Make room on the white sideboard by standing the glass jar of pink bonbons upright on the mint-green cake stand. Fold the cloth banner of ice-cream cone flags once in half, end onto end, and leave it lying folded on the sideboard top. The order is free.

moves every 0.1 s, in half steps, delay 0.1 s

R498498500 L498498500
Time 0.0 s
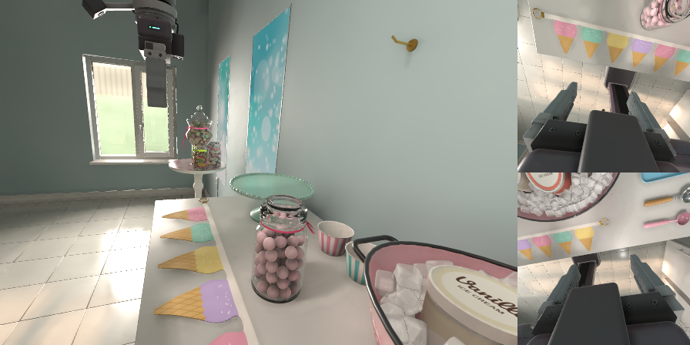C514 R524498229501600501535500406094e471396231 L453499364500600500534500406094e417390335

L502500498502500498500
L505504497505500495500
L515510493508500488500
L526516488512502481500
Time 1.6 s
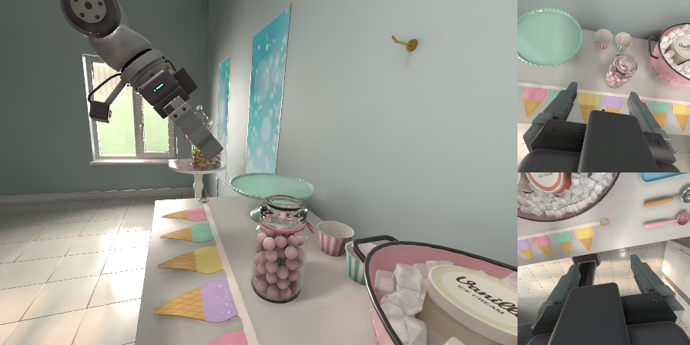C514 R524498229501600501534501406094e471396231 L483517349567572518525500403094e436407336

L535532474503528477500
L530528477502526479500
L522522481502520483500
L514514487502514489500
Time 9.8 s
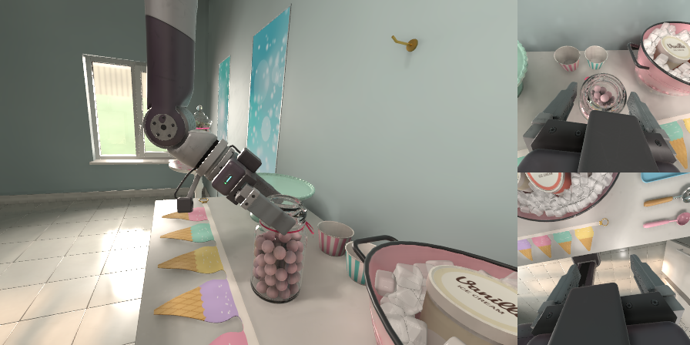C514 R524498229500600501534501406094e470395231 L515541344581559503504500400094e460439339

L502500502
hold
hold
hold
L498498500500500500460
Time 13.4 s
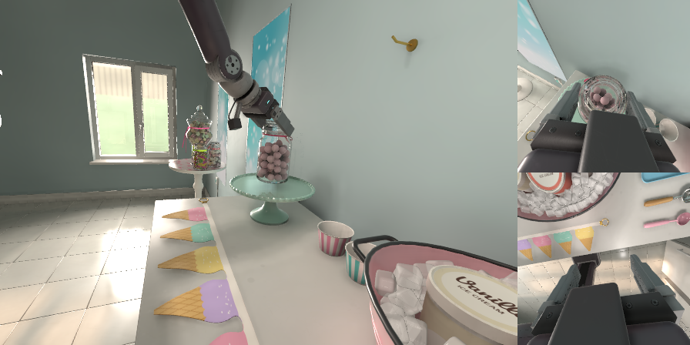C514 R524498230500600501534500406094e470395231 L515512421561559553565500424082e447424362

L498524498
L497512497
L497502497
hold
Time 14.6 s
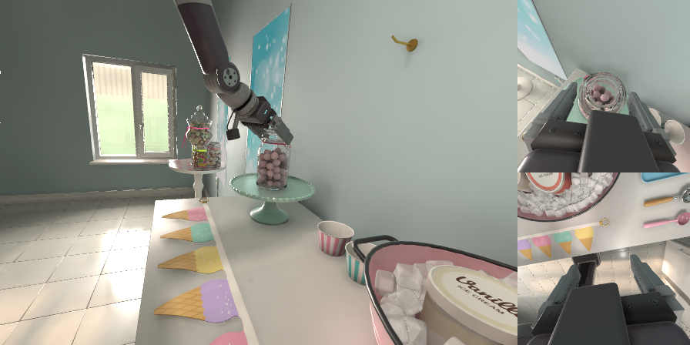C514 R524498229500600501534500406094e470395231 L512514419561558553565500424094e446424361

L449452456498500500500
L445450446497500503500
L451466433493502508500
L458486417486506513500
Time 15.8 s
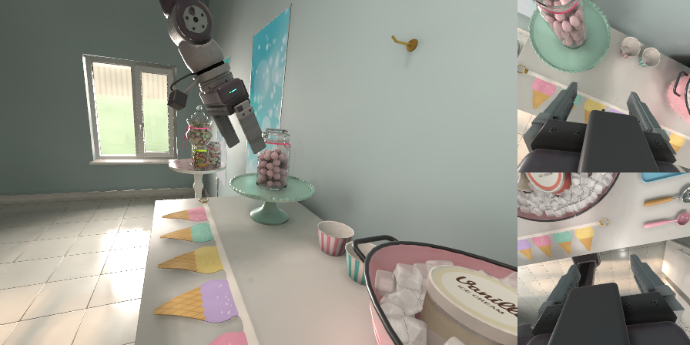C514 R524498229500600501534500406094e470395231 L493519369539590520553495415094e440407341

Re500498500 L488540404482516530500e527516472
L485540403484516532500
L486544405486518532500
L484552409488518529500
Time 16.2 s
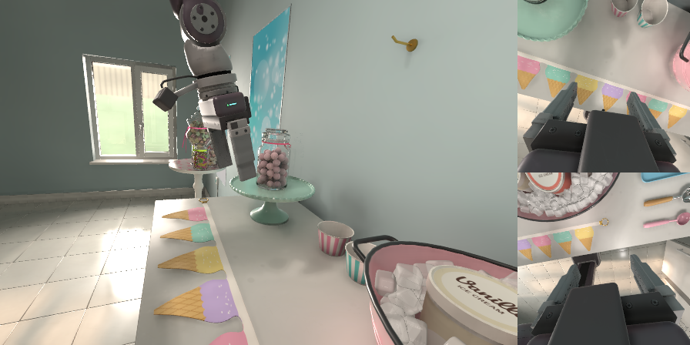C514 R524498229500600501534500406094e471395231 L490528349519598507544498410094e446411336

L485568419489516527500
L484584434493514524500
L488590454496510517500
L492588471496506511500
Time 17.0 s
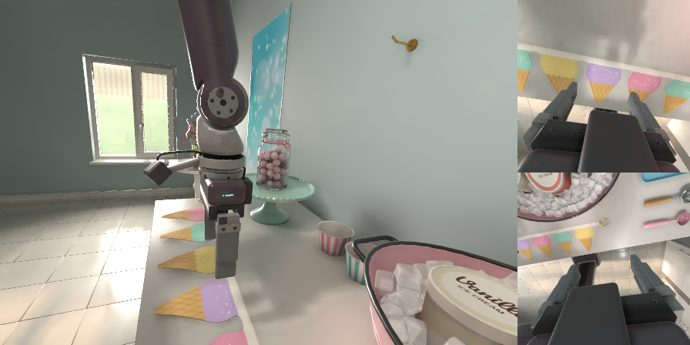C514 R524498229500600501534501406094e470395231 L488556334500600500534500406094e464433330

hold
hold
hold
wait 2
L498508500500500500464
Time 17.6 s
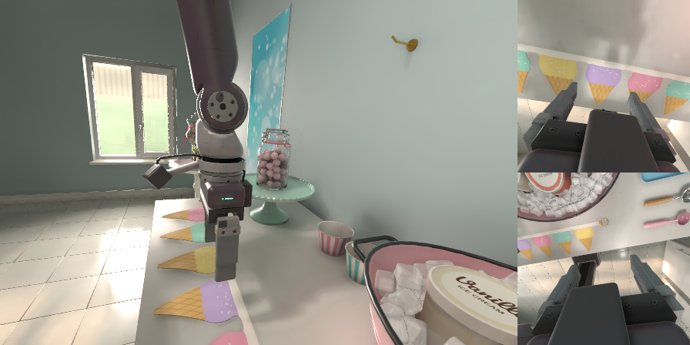C514 R524498229500600501534501406094e471395231 L488556334500600500534500406094e464433330

L498520498
L497538497
L499554496
L499562496
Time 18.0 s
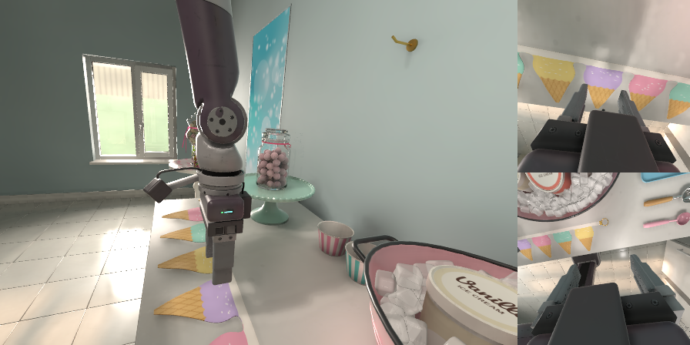C514 R524498229500600501534501406094e471395231 L488564333500600500534500406058e467441330

L499560496
L500546498
L498534498
L498524498
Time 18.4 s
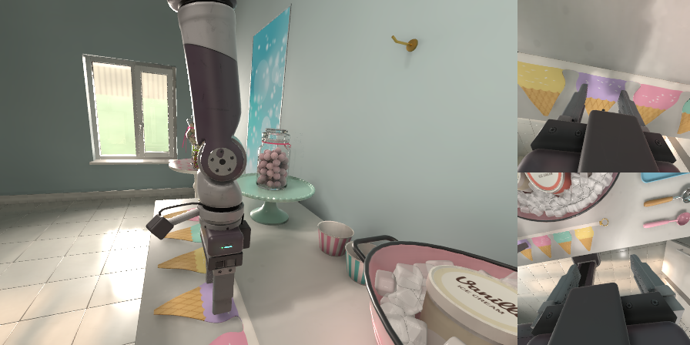C514 R524498229500600501534501406094e470395231 L488575332500600500534500406058e470451330

L498518500
hold
L496506501
hold
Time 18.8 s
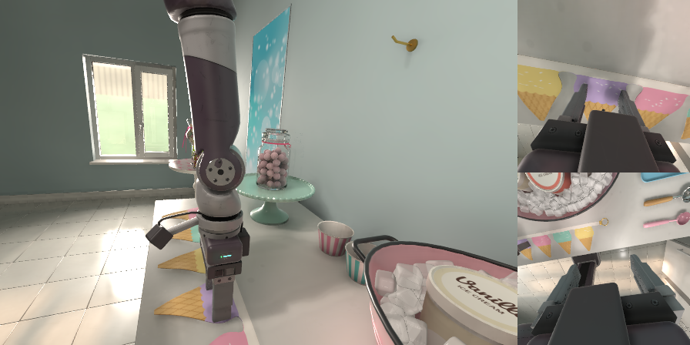C514 R524498229500600501534501406094e471395231 L488577332500600500534500406058e470452330

hold
L496506501500500500494
hold
L496506501500500500494
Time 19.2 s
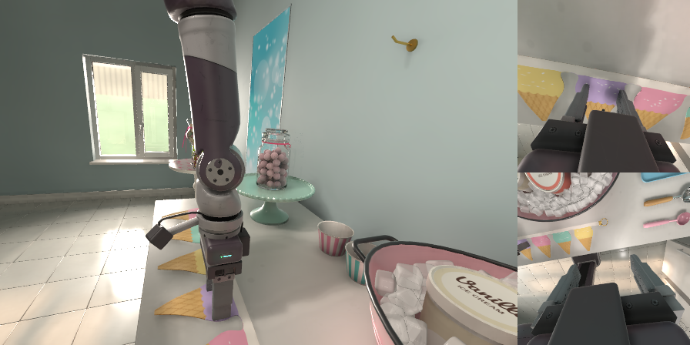C514 R524498229500600501534501406094e471395231 L488577332500600500534500406053e470452330

hold
L496506501500500500494
hold
L496506501500500500494
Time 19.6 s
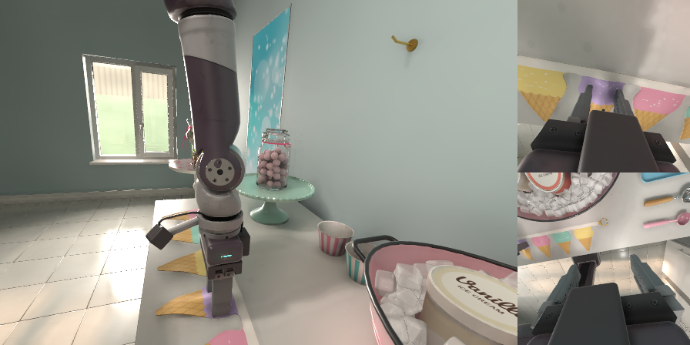C514 R524498229500600501534501406094e471395231 L488576332500600500534500406042e470452330

hold
L496506499498500500494
hold
L496506499498500500494
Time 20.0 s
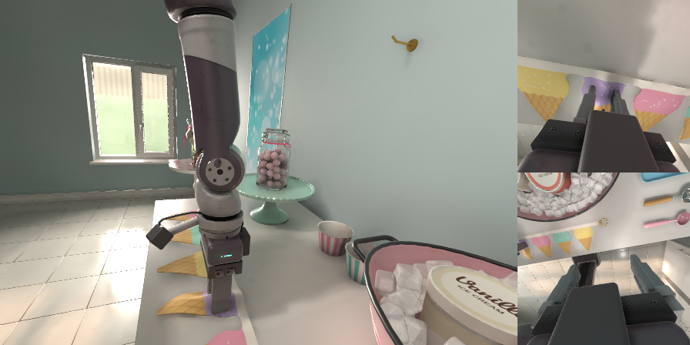C514 R524498229500600501534501406094e471395231 L488576332500600500534500406030e470452330

hold
L494508499500500500494
hold
L494506499498500502494
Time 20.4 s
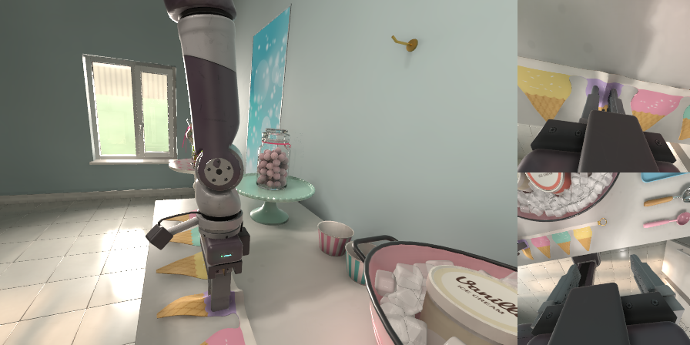C514 R524498229500600501534501406094e471395231 L488576332501600501534500406020e470452330

L494506499498500502500
L496506499498500500495
hold
L496506501500500500497
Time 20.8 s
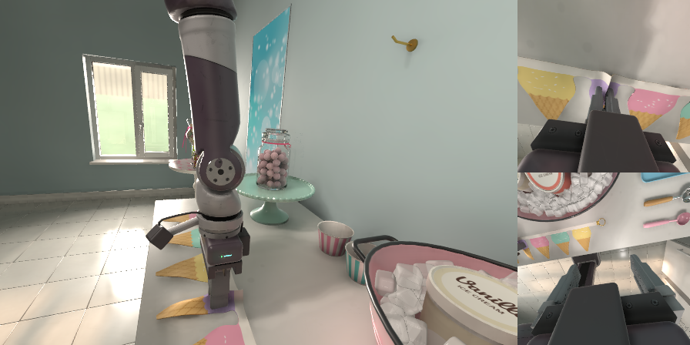C514 R524498229500600501534501406094e471395231 L488577332501600500534500406008e470452330

hold
L496506501500500500497
hold
hold
L496506501500500500504
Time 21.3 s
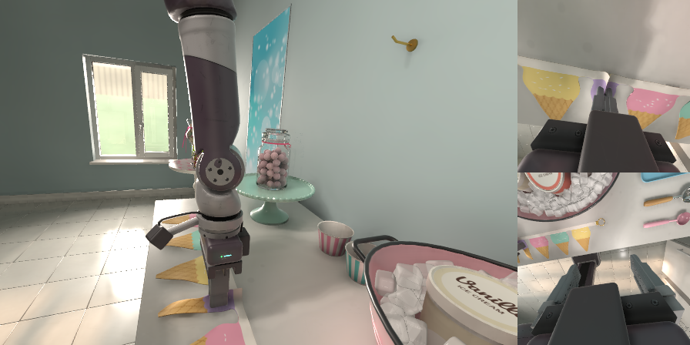C514 R524498229500600501534501406094e471395231 L488577332501600500534500406003e470452330

hold
hold
hold
hold
L496492499
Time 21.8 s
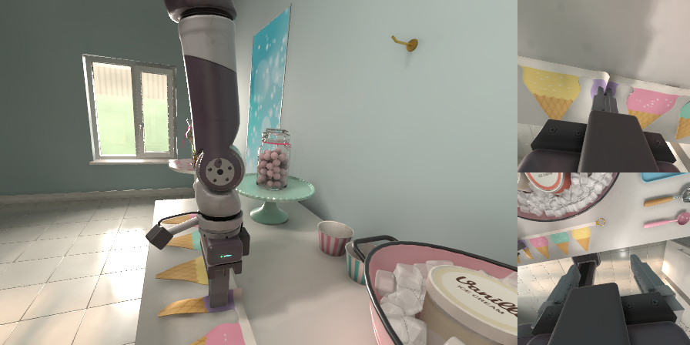C514 R524498229500600501534501406094e471395231 L488577332501600500534500406003e470452330

L496474499
L498442498
L497414497
L498394492
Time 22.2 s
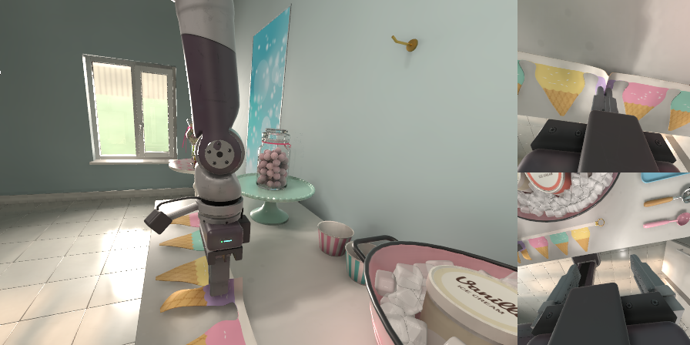C514 R524498229500600501534501406094e470395231 L488566332501600500534500406003e467442329

L499386488
L501384484
L502386479
L501386477
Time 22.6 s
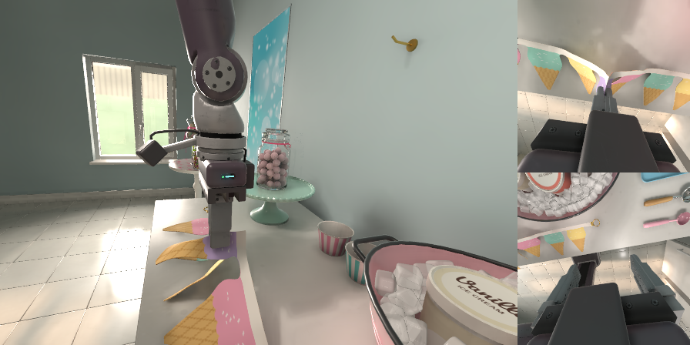C514 R524498229500600501534501406094e471395231 L489542328501600500534500406003e458421326

L501386477
L503390475498500502500
L502394473
L502396471
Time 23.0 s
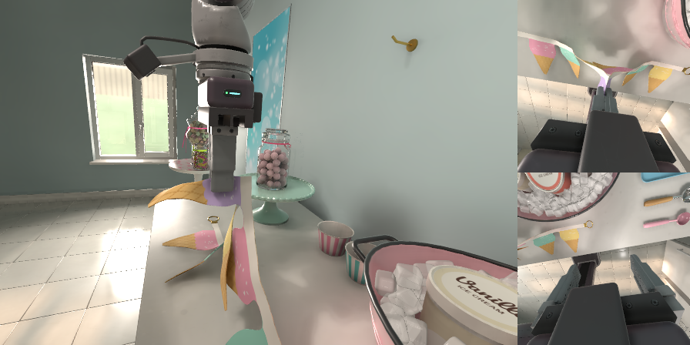C514 R524498229500600501534501406094e471395231 L489518323501600500534500406003e446407322

L501400469
L501406469
L502414473500500498500
L503424477499500496500
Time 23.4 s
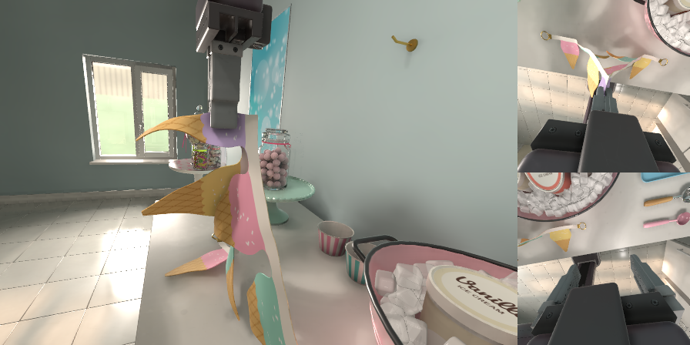C514 R524498229500600501534501406094e471395231 L490499317501600500534500406003e435398320

L502434479499500496500
L501444484499500494500
L501450487498500492500
L500460490498500492500
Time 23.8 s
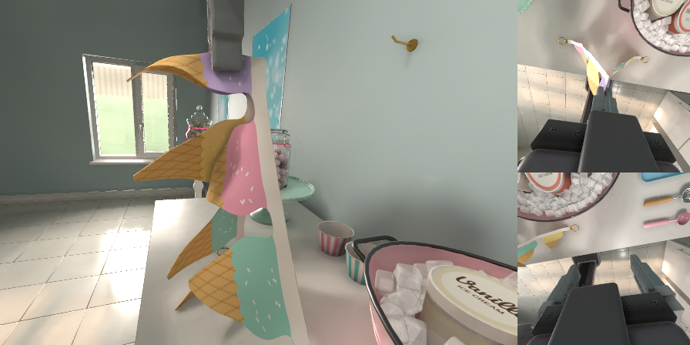C514 R524498229500600501534501406094e471395231 L491487313506600500534498406003e428394319

L501468494499500494500
L500482498
hold
hold
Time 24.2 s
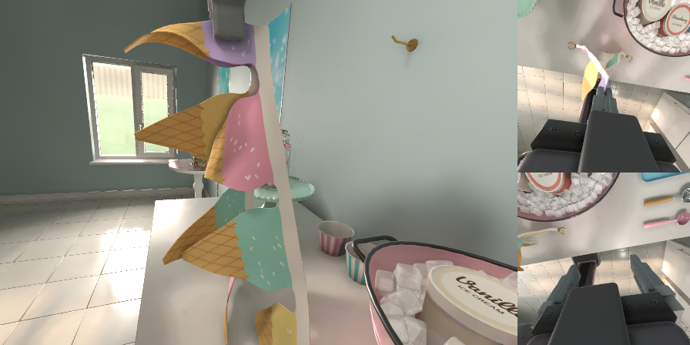C514 R524498229500600501534501406094e471395231 L491482312508600499534496406003e426393319

hold
hold
hold
hold
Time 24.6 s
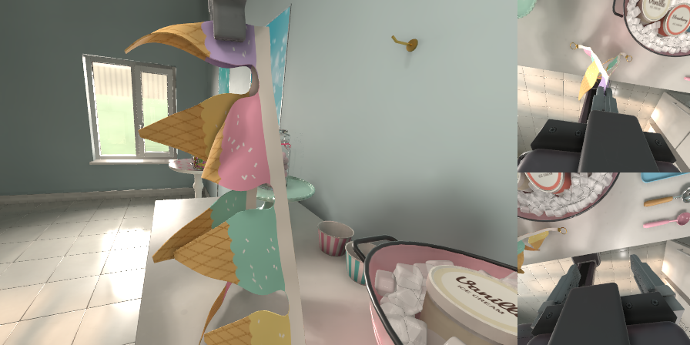C514 R524498229500600501534501406094e471395231 L491483312508600499534496406003e426393319

hold
L488498511
L478498523
L470496539500502502500
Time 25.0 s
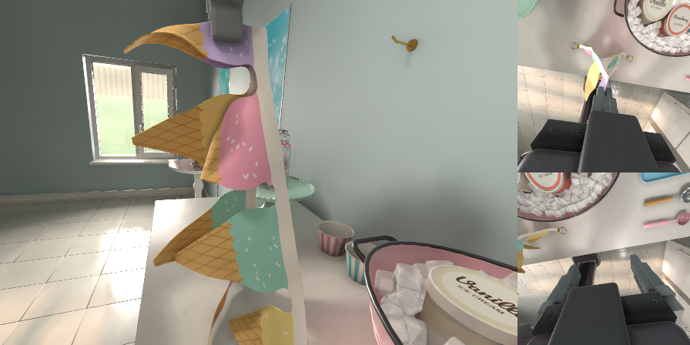C514 R524498229500600501535501406094e471395231 L489483314508600499534496406003e424392320

L464494553
L461496566502500502500
Re500502500 L461498576505498503500e483486516
L465502583e490488519
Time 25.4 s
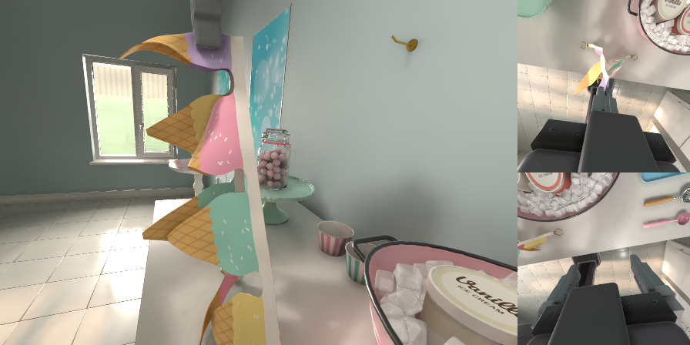C514 R524498229500600501534501406094e471396231 L482482327507600500534497406003e419390323

L468508589503500505500e496496519
L467514591503500505500e503502522
L467520591501500506500
L468534591501500506500
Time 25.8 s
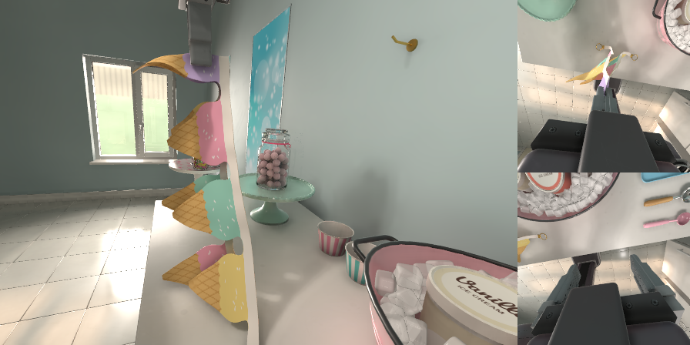C514 R524498229500600501534501406094e471395231 L476485346504600500534498406003e419390328

L472548588
L473558586503500503500
L475560583503500503500
L477564581
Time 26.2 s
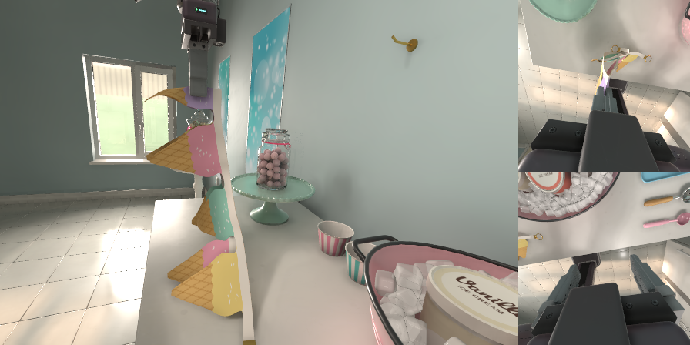C514 R524498229500600501534501406094e471395231 L471496364501600499534499406003e426394337

L476570579
L477572574502500500500
L477572574
L479572572
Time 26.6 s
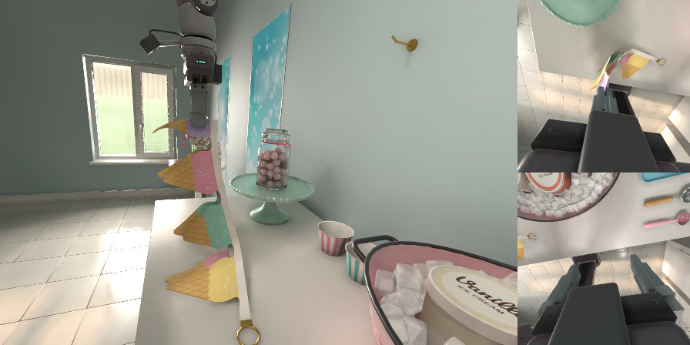C514 R524498229500600501534501406094e471395231 L467512380500600499534499406003e433402350

L479574572
L479576572
L479576572
L480576570
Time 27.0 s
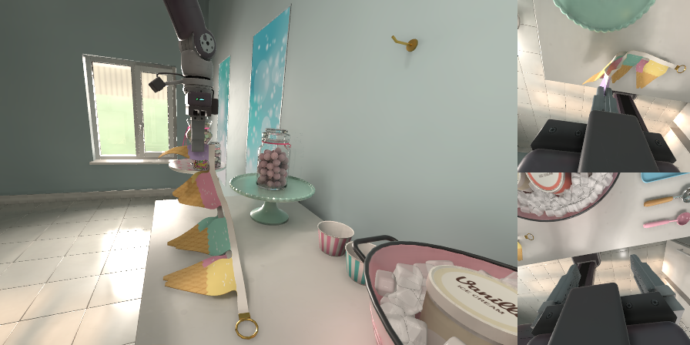C514 R524498229500600501534501406094e471395231 L463528395500600499534499406003e437414365

L480574570
L478576570
L478576570
L481576572
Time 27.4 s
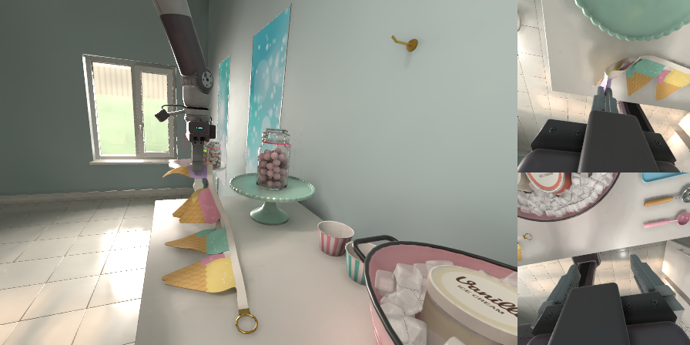C514 R524498229501600501534501406094e470395231 L459544410500600499534499406003e437429378

L480574570
L480574570
L480572570
L481568565
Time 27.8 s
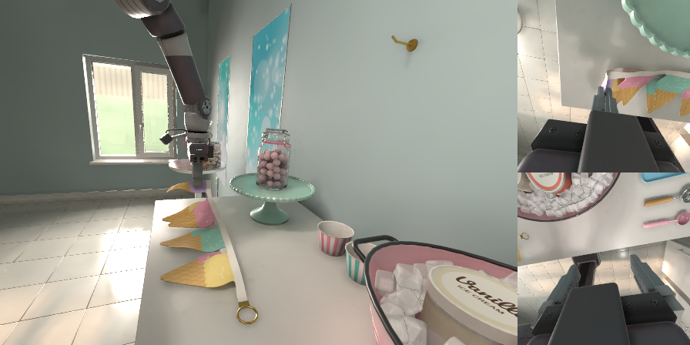C514 R524498229501600501534501406094e470395231 L455560426500600499534499406003e435448388

L484562557
L486552548
L490540537
L492528528
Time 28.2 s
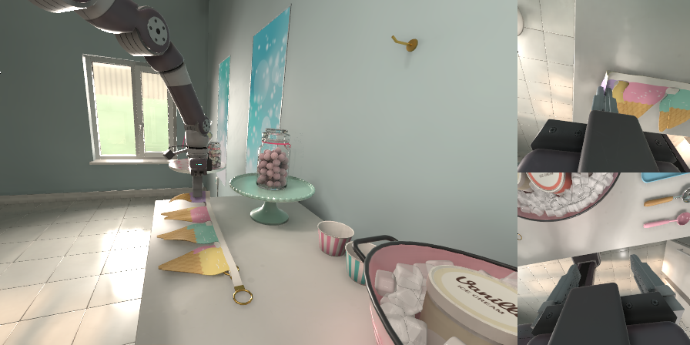C514 R524498230501600501534500406094e470395231 L453571436500600499534499406003e433464393

L494520520
L496512509
hold
L498500500
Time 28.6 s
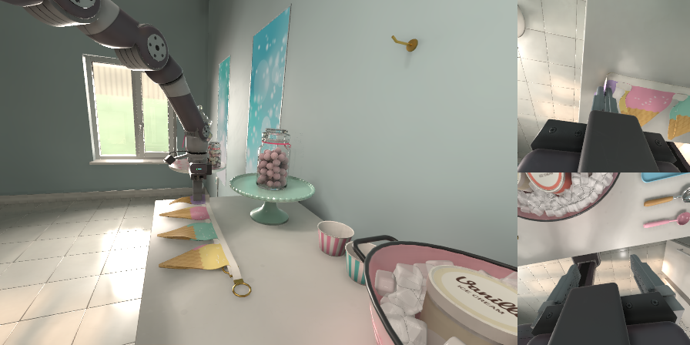C514 R524498229500600501534500406094e471395231 L452574439500600500534500406003e432469394

hold
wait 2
L500498498500500500540
L500498498500500500540
L500498498500500500540
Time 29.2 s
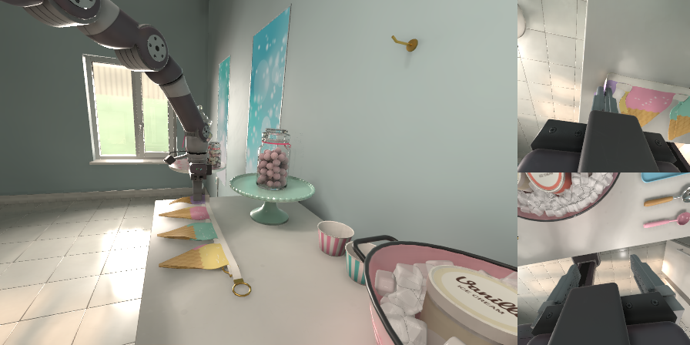C514 R524498229500600501534500406094e471395231 L452574440500600500534500406021e432469394

L498498498500500500514
hold
hold
L500494498
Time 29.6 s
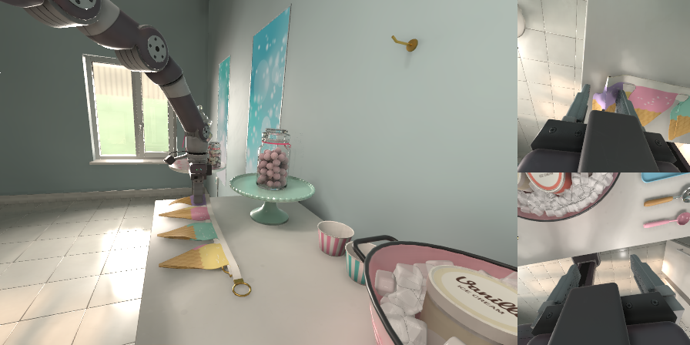C514 R524498229500600501534500406094e470395231 L452574440500600499534499406050e432469394

L498486500
L497472505
L494448510500498500500
L490428510
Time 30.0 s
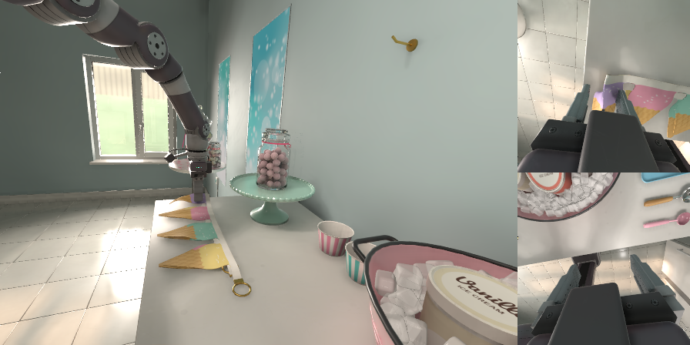C514 R524498230500600501534500406094e470395231 L451570440500600499534499406050e431464394

L483414506
L475406499
L468400493
L464400487
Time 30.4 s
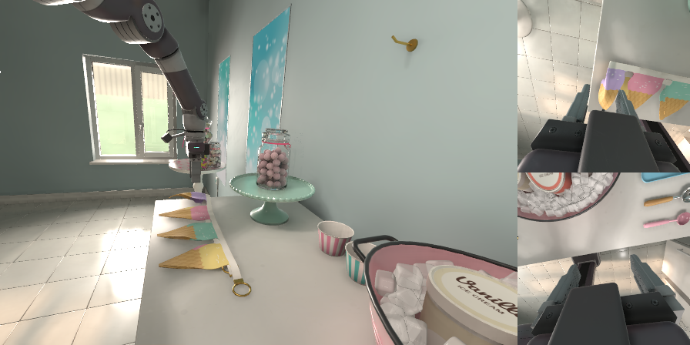C514 R524498230500600501534500406094e470395231 L448552442501600500535500406050e428447393

L466408485500502500500
L471422488
L477444491
L486466493
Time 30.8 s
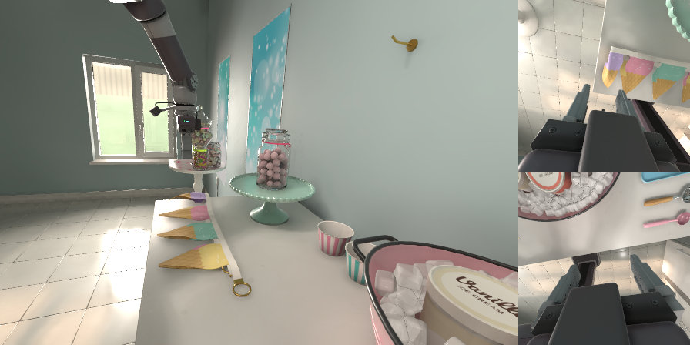C514 R524498229500600501534500406094e471395231 L441535440501600501534500406050e423432389

L495484495
L498494498
hold
hold
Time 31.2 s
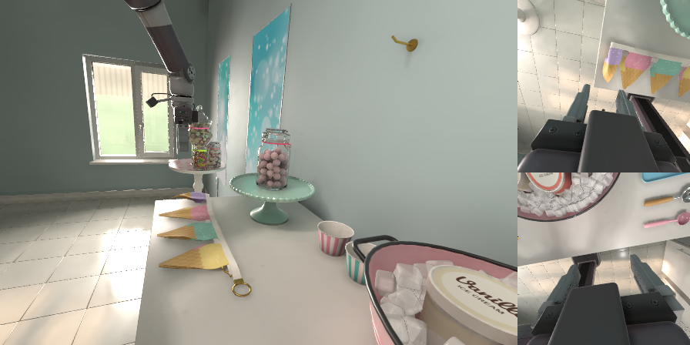C514 R524498229500600501534500406094e471395231 L440532439501600500534500406050e423431388

hold
hold
L501496496
L501496494
hold
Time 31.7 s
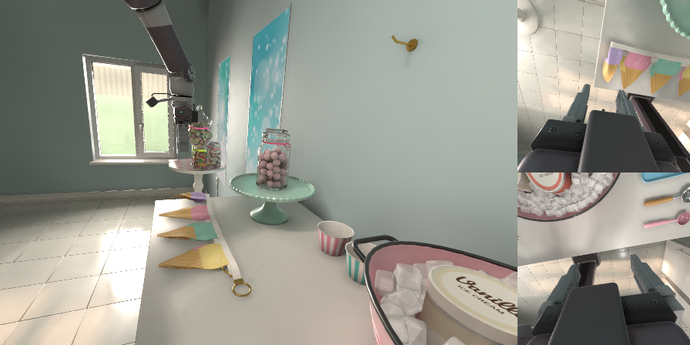C514 R524498229500600501534500406094e471395231 L440532439501600500534500406050e423430388

hold
L500498498
hold
hold
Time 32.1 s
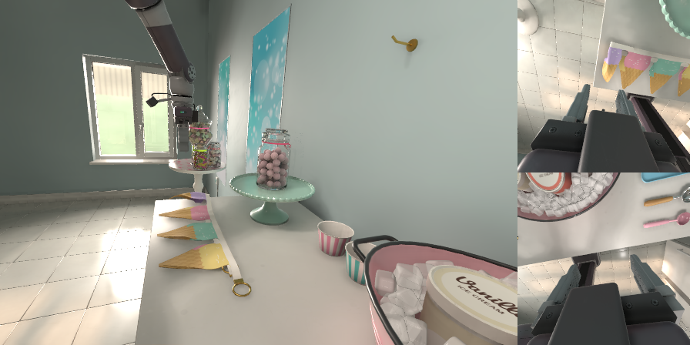C514 R524498229500600501534500406094e471395231 L440532439501600500534500406050e423430388

hold
hold
hold
hold
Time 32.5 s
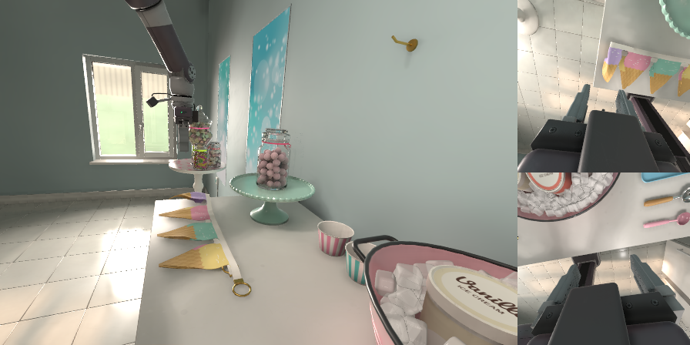C514 R524498229500600501534500406094e471395231 L440532439501600500534500406050e423430388

done
